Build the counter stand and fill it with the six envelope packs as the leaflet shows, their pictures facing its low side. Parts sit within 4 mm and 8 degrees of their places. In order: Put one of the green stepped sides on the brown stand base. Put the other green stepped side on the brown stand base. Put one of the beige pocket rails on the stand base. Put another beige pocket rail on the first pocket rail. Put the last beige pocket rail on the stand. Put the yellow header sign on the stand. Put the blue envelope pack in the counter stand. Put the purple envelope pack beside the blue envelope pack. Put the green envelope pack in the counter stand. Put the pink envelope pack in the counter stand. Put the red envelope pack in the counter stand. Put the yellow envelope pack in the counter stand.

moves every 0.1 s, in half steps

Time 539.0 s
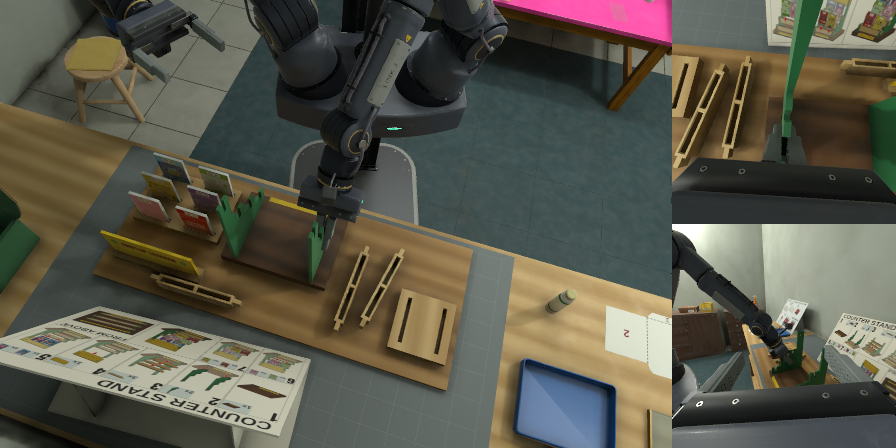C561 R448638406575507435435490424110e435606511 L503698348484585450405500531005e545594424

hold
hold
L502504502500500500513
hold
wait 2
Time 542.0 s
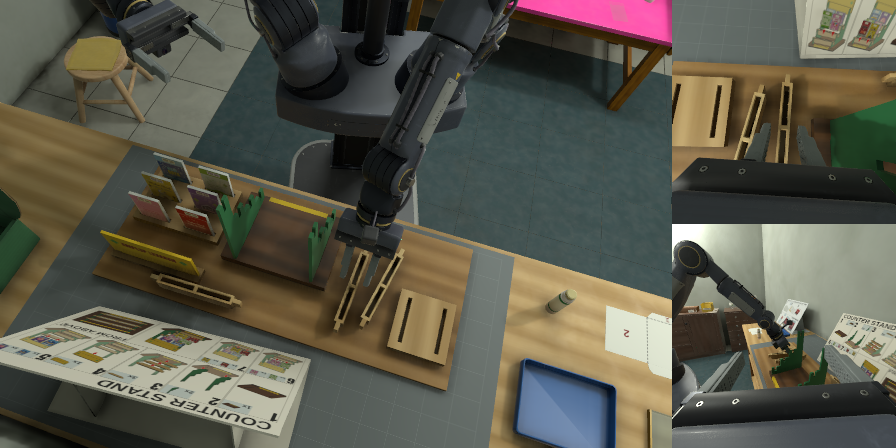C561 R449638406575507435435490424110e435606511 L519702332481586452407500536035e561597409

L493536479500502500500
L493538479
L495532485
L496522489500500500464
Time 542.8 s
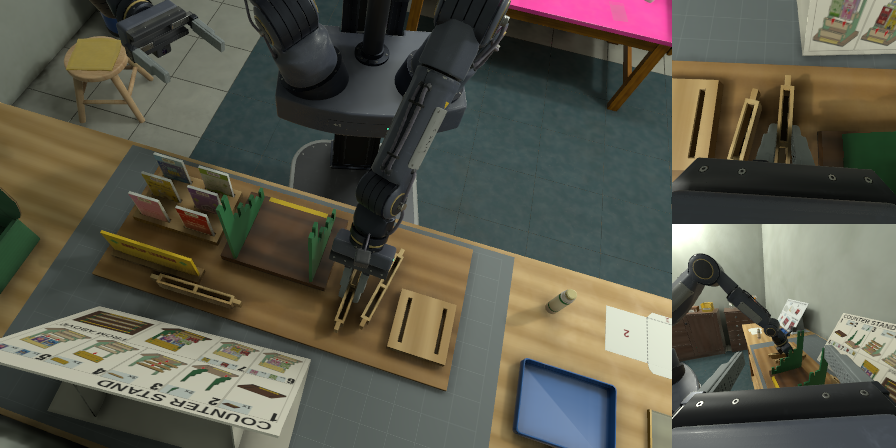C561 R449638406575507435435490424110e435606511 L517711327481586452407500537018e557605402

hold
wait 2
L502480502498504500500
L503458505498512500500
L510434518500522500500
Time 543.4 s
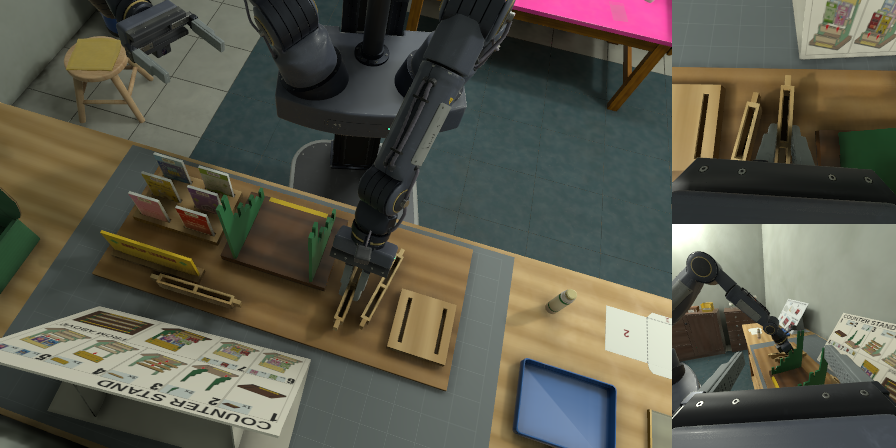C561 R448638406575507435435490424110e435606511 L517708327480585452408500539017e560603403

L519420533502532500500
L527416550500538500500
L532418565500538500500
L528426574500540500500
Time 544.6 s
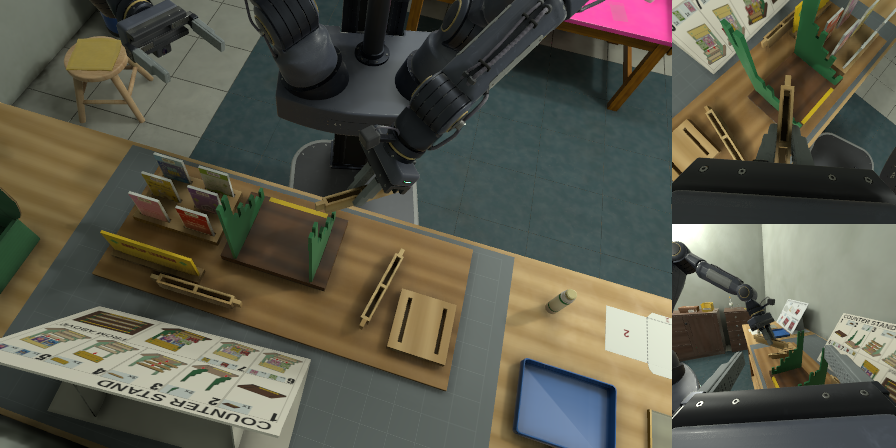C561 R449638406575507435435490424110e435606511 L516675363451586484470501595017e602591415

L445510538502538500500
L438524536500538500500
L433540533500538502500
L431556529500538502500
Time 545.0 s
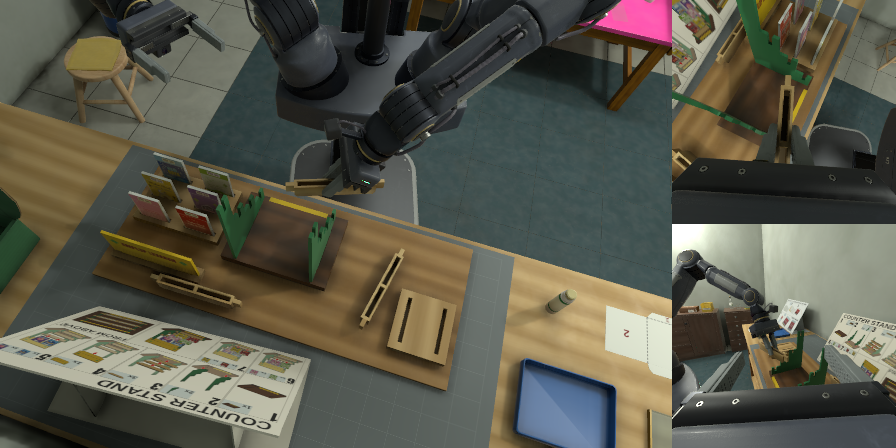C561 R449638406575507435435490424110e435606511 L503680370449586499498500600017e596598405

L431566523498538500500
L438556515498536500500
L451536508500530500500
L464520505500522502500
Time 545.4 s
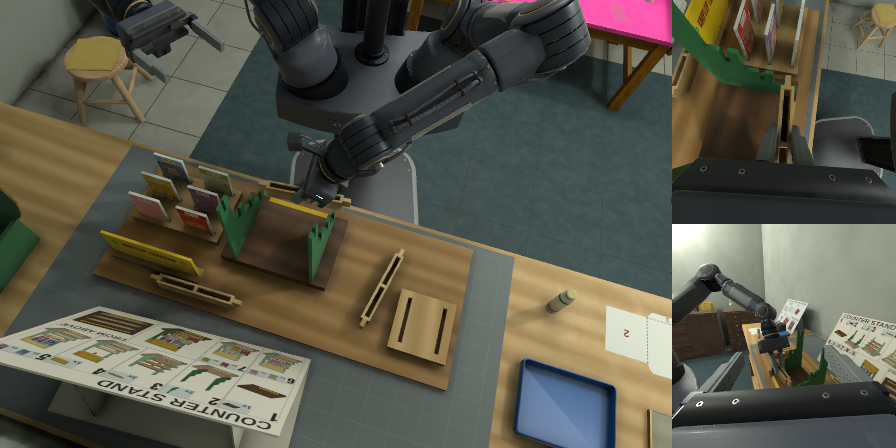C561 R448638406575507435435490424110e435606511 L489692373450586513524500597017e585610393

L476512503500514502500
L490504500
L498500500498502500500
hold
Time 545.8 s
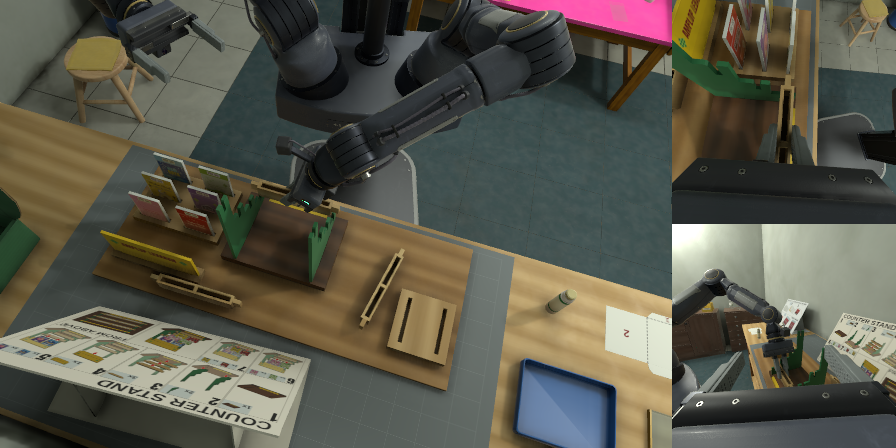C561 R448638406575507435435490424110e435606511 L486694373451585516531500595017e582614390

hold
hold
hold
L502502502
L502508502
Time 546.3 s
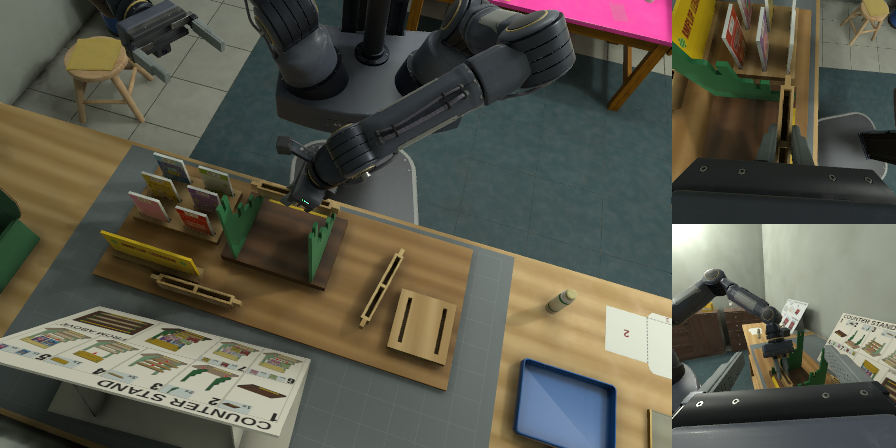C561 R448638406575507435435490424110e435606511 L486695373451586516531500595017e582613390

L502514502502500498500
L502518502
L502520500500500500500
L502520502
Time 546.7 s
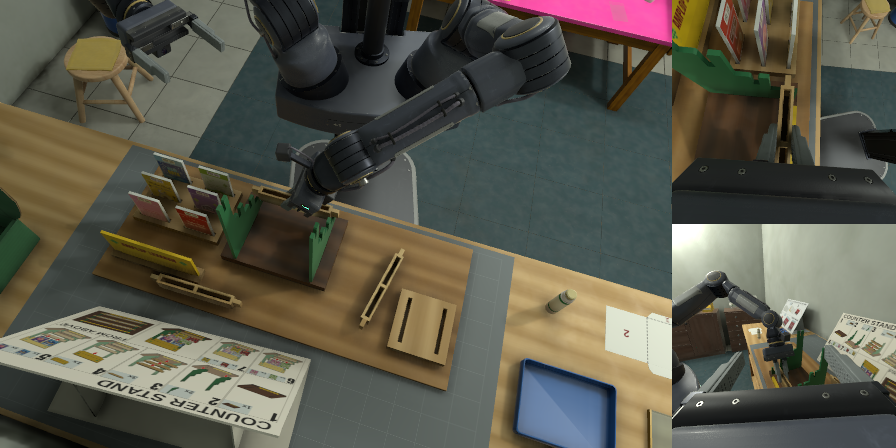C561 R448638406575507435435490424110e435606511 L486698373452586516531500595017e581615389

L502522502
L502522502
L502518502
L502514502
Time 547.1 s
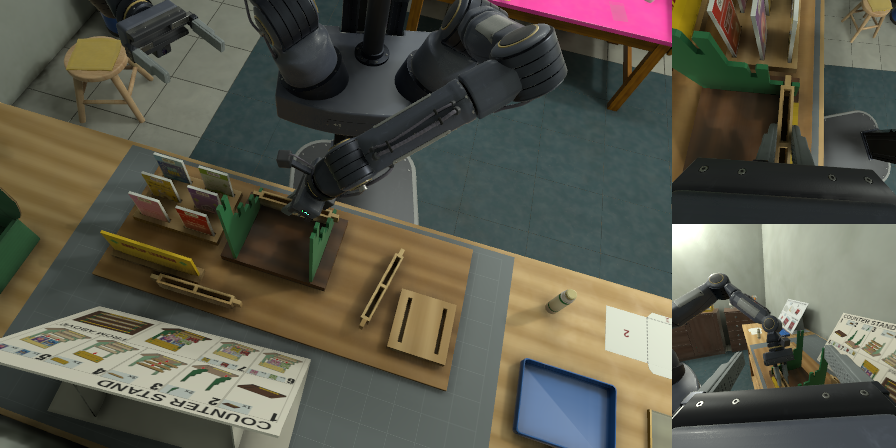C561 R448638406575507435435490424110e435606511 L486703373451586516531500595017e580618388

L502508502
hold
hold
L502502502500500500514
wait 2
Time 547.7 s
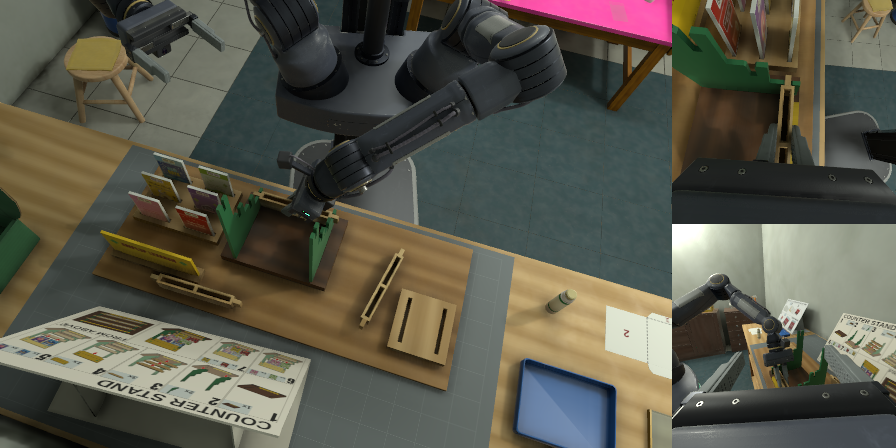C561 R449638406575507435435490424110e435606511 L486704373451586516531500595017e580618388

hold
hold
hold
L506484501
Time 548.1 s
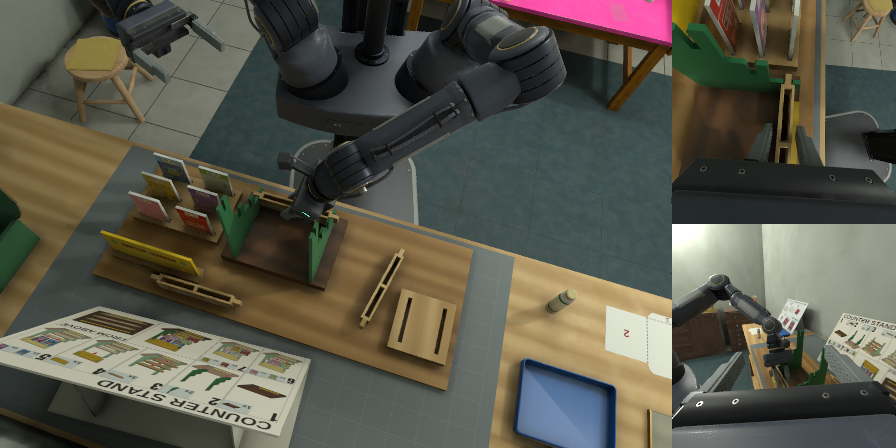C561 R448638406575507435435490424110e435606511 L486704373451586516531500595031e580619388

L514462497500498500500
L527442492500488500500
L542428487500474500500
L554430483500464500500
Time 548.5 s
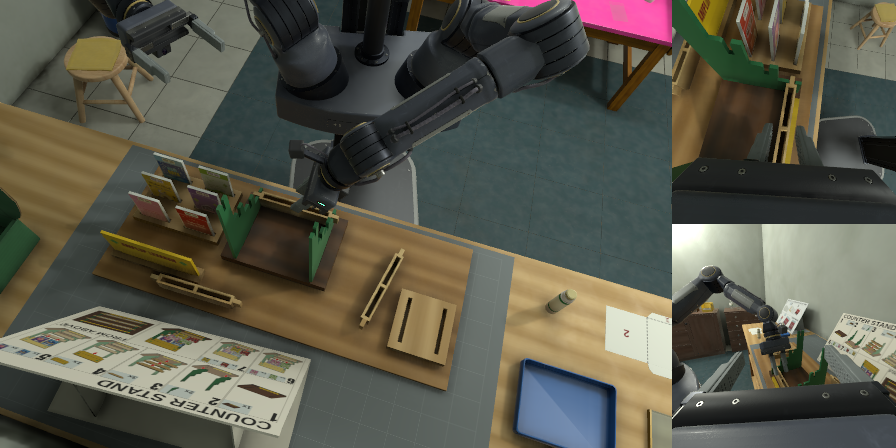C561 R449638406575507435435490424110e435606511 L493692371450586509518500598031e586611392

L557442478500460500500
L554462474500460500505
L549476471500460500500
L549486469500460500500
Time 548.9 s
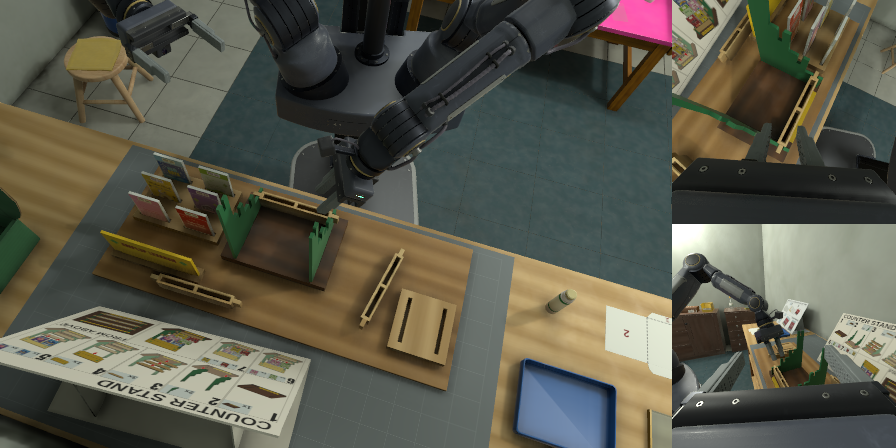C561 R448638406575507435435490424110e435606511 L502685365449586496492500600034e594600402

L546494466500462500500
L545502462500462500500
L545510460498460500500
L546516458498460500500
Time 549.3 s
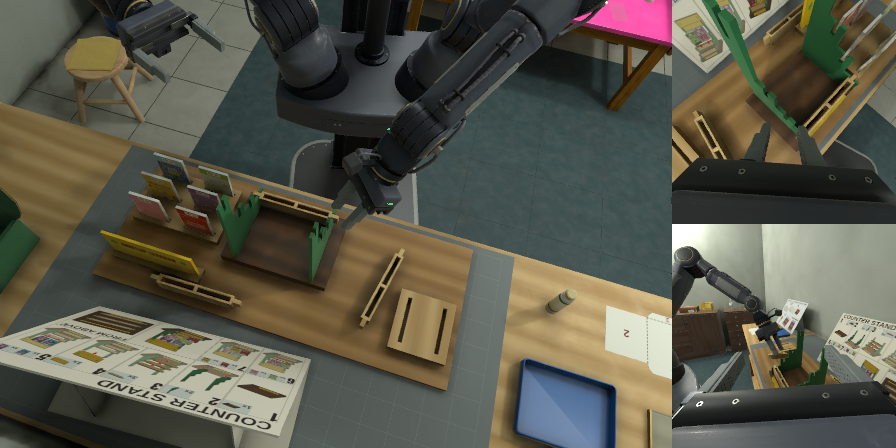C561 R449638406575507435435490424110e435606511 L513686356453586479460500592036e594595408

L545518454500460500500
L547524449500460500500
L545526450500462500500
L546530447500462500500
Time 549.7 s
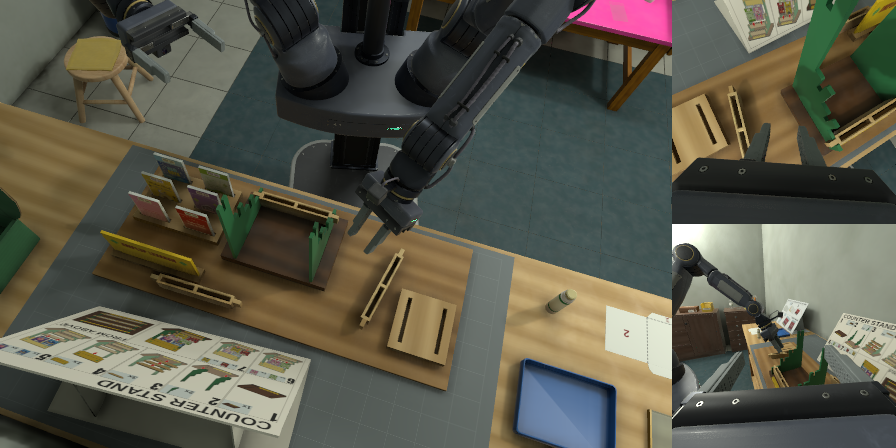C561 R449638406575507435435490424110e435606511 L521690346459586468438499578036e591594409

L549534443498460500500
L545532443498462498500
L540530449500466498500
L531524461500472500500
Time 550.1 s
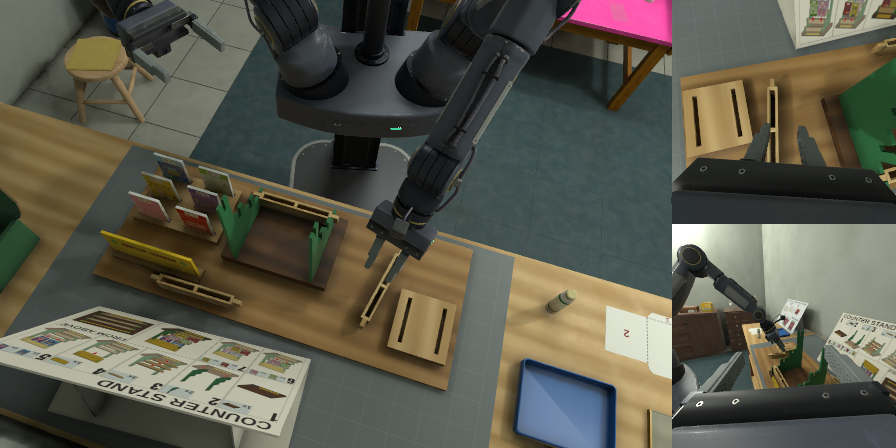C561 R448638406575507435435490424110e435606511 L531698333471586458417500556036e583595406

L521516475500480500500
L512506487498488500500
hold
L502500502
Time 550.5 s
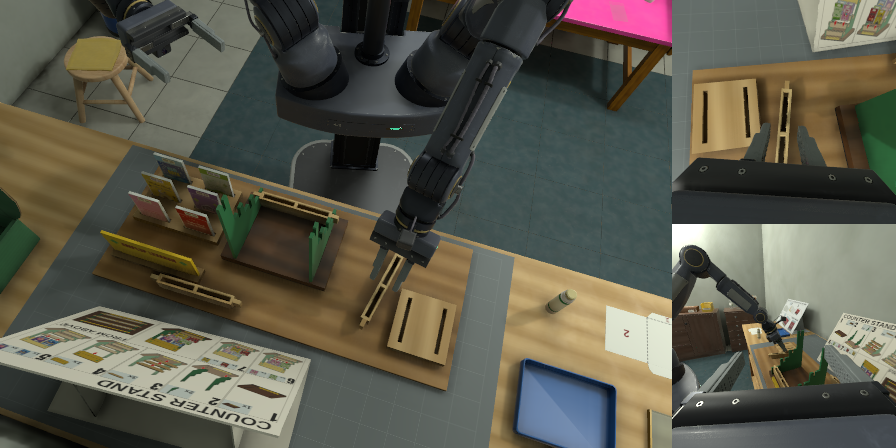C561 R448638406575507435435490424110e435606511 L533700330474586455413500549036e579596405

hold
hold
L497512495
L493528487
L490538482
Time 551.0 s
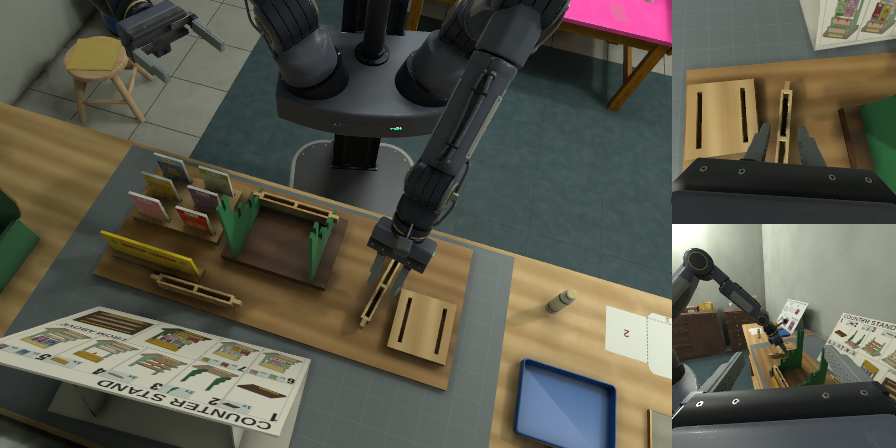C561 R448638406575507435435490424110e435606511 L532704328475586455413500549036e577599403

L490540480
L493532485
L496522491500500500464
L499510494
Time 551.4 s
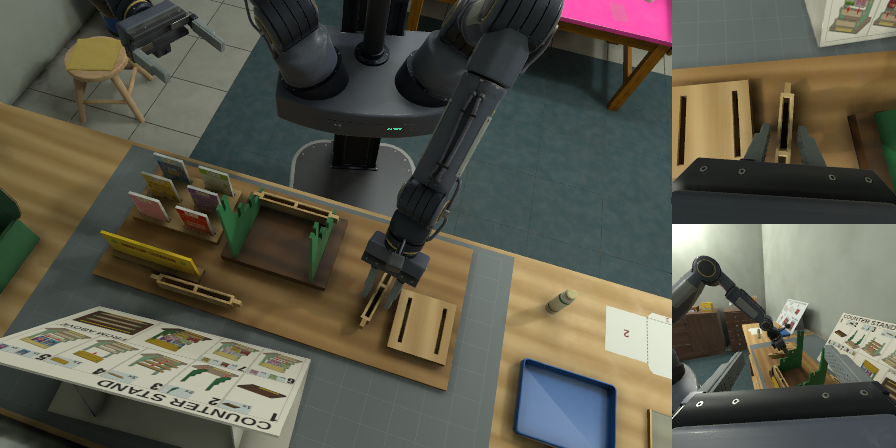C561 R448638406575507435435490424110e435606511 L530711325475586455413500549036e574604398

L500504498
hold
hold
hold
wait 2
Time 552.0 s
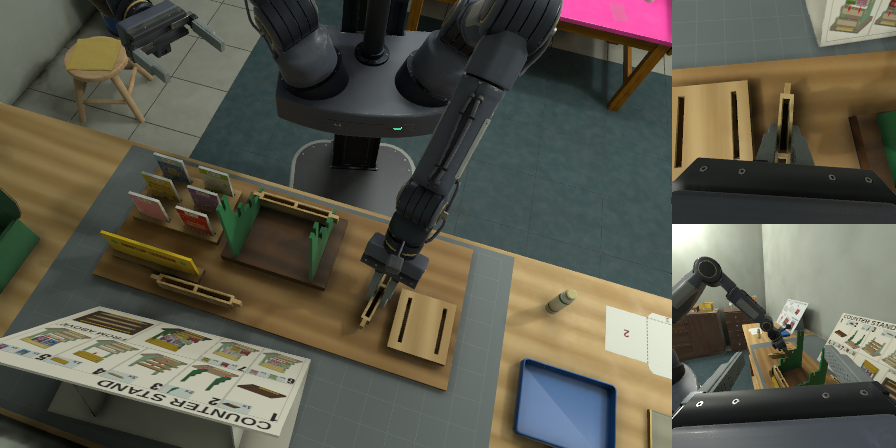C561 R449638406575507435435490424110e435606511 L530711325475586455413500549017e574605398

L501478504500506500500
L500458508500512500500
L497436523500524500500
L492428540500532500500
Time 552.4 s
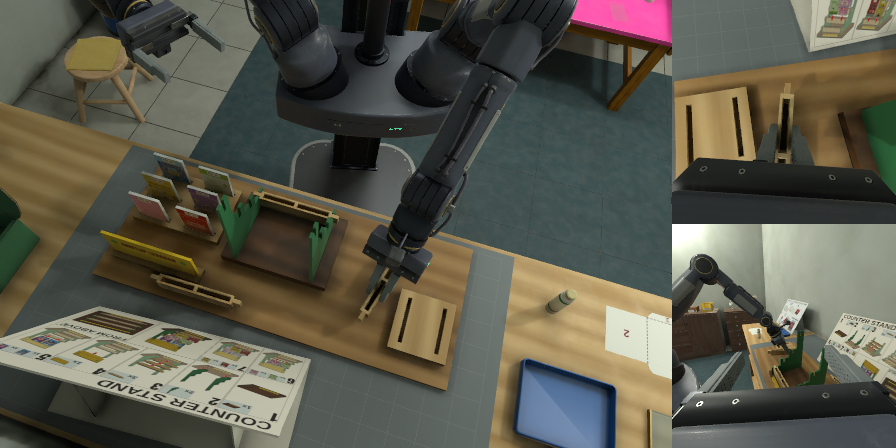C561 R449638406575507435435490424110e435606511 L530705326472586457416500555017e581601400

L487418554500538500500
L481418563500540500500
L478426568500538502500
L472432569502538502500
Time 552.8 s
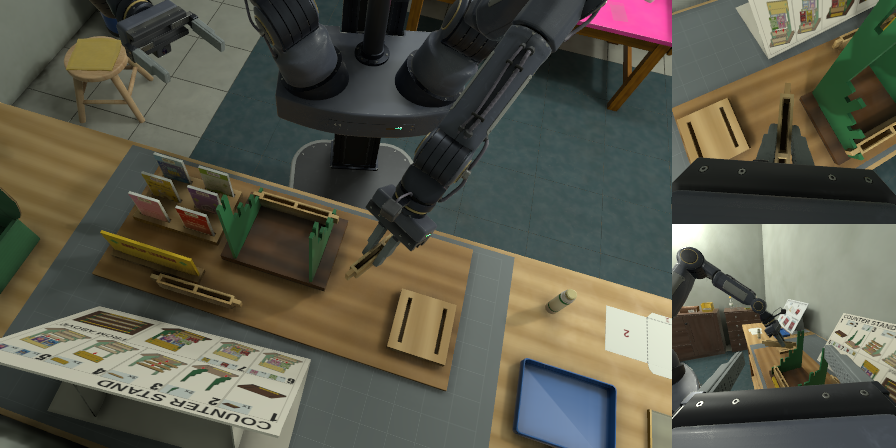C561 R449638406575507435435490424110e435606511 L525687339460585467437501578017e594595408

L468438570502540500500
L462444569500540500500
L453454567500540500500
L445466561502540500500
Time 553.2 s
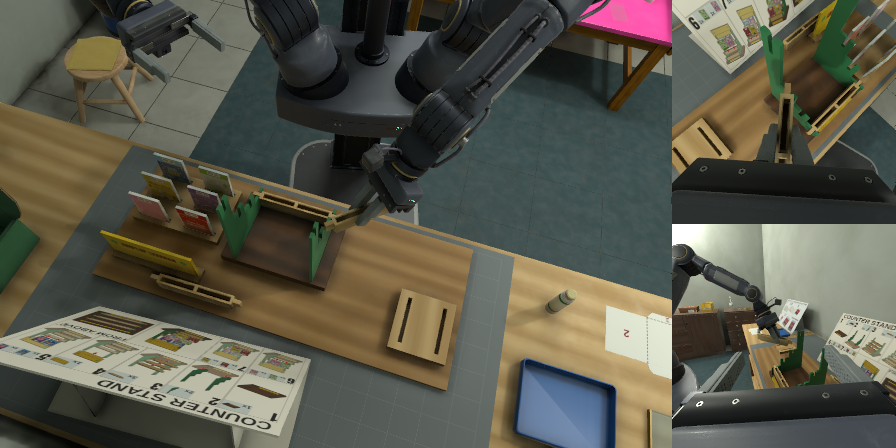C561 R449638406575507435435490424110e435606511 L519676352453586478459501591017e599593412

L433484551502540500500
L425500540500540502500
L417516532500538502500
L413528523500538500500
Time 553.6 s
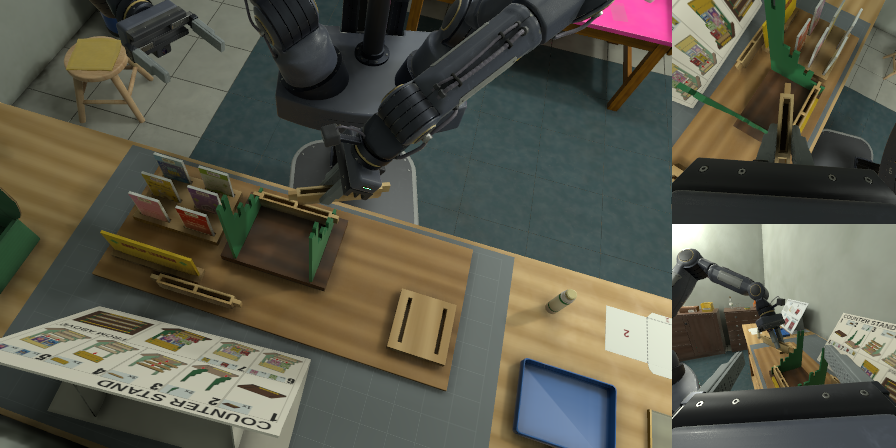C561 R449638406575507435435490424110e435606511 L503674362449586494488500599017e593597405

L415536516500538500500
L425536512500538500500
L439530509500536502500
L454524504498530502500
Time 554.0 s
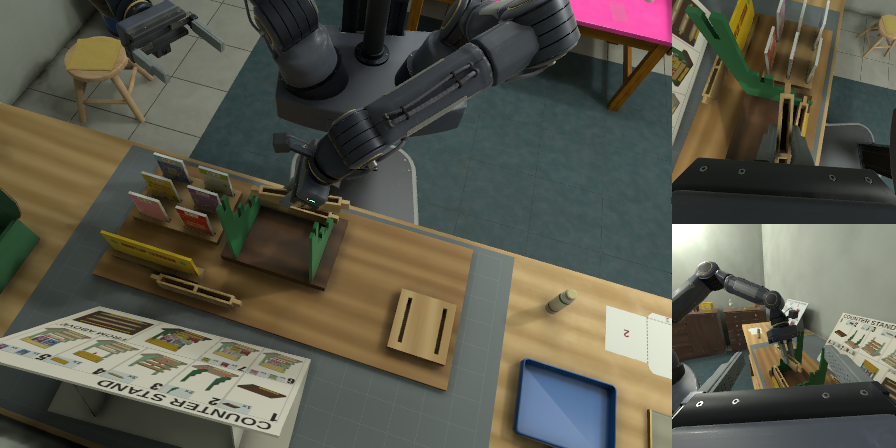C561 R448638406575507435435490424110e435606511 L484682365450586510519499598017e581609394

L471520500498522500500
L485514497500514500500
L494506499
L498500500
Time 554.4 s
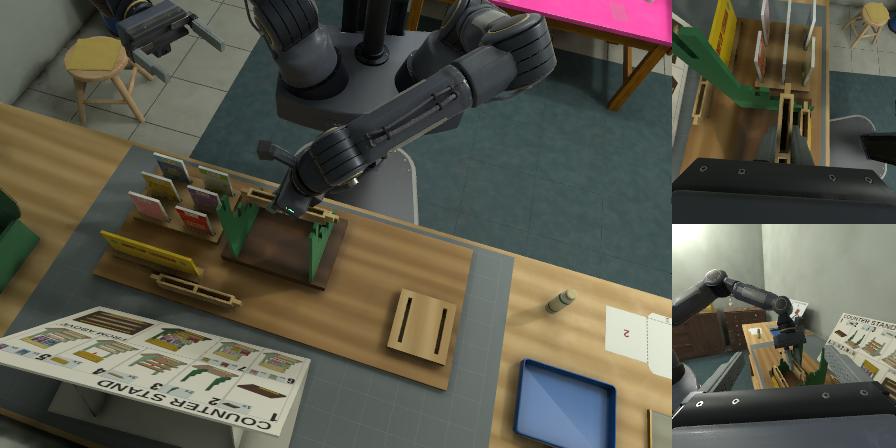C561 R448638406575507435435490424110e435606511 L480686364451586516531500595017e576615390

L500498502498500500500
L502498502
hold
L502502502
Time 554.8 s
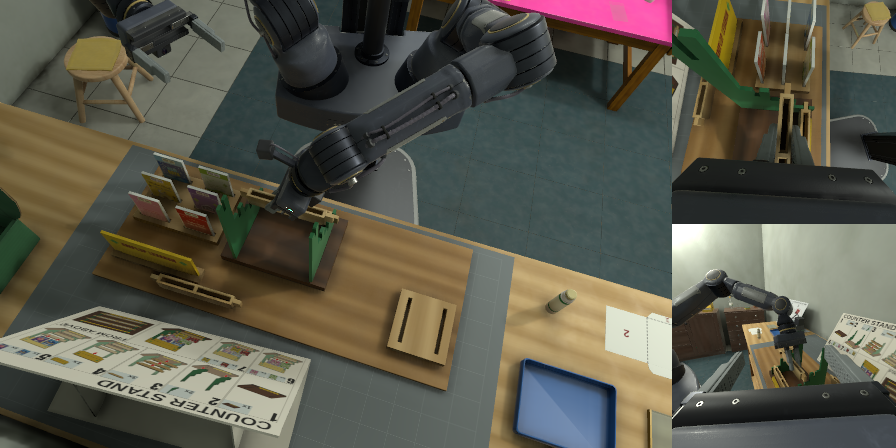C561 R449638406575507435435490424110e435606511 L480686364451586516531500595017e576615390

L502506502
L502512500
L502518500
L502520502e502516489
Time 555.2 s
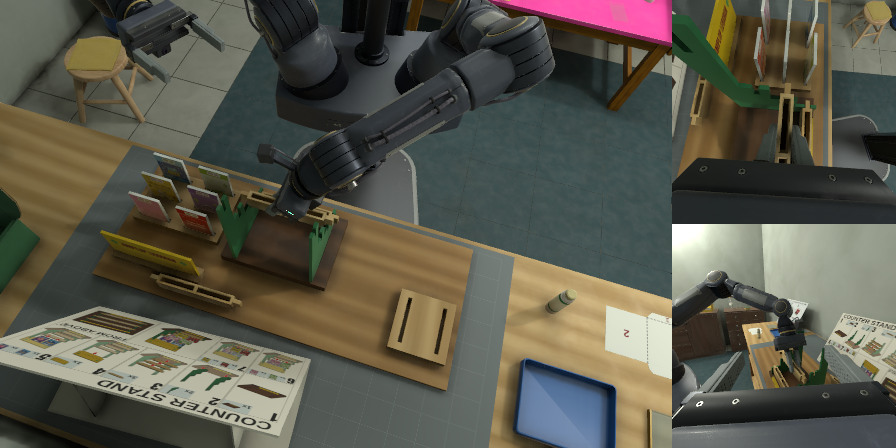C561 R448638406575507435435490424110e435606511 L480688364451586516531500595017e575616389

L503520503e502514491
L502520502
L502522502
L500520502
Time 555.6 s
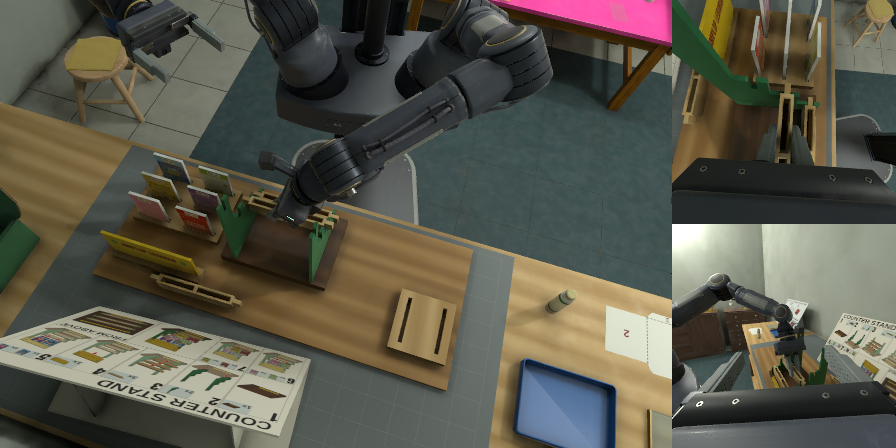C561 R448638406575507435435490424110e435606511 L480693364451586516531500595017e575619388

L500516502
L502506502
hold
hold
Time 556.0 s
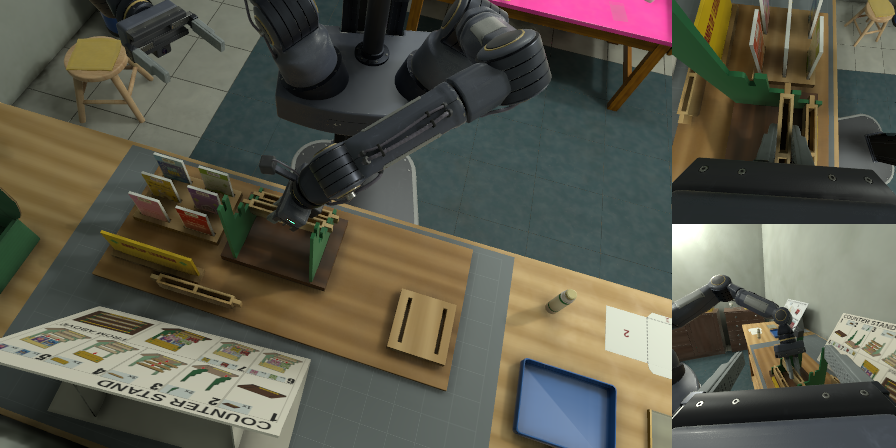C561 R449638406575507435435490424110e435606511 L480695364451586516531500595017e575620387

hold
hold
R502496500501500504500
R500494498502500510500
R497494497505502515500
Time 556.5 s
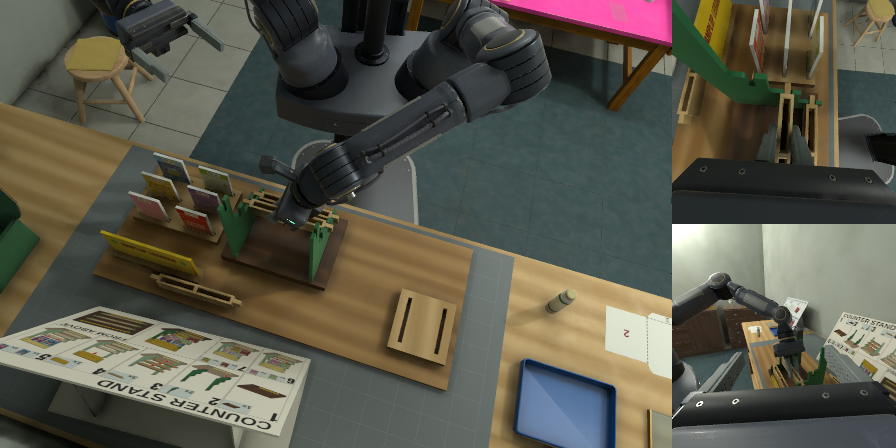C561 R448638405575510435436489424110e436605510 L480695364451586516531500595017e575620387

R496492493508502521500
R495490487510502527500
R494490481512500530500
R495490478515500534500e537450462
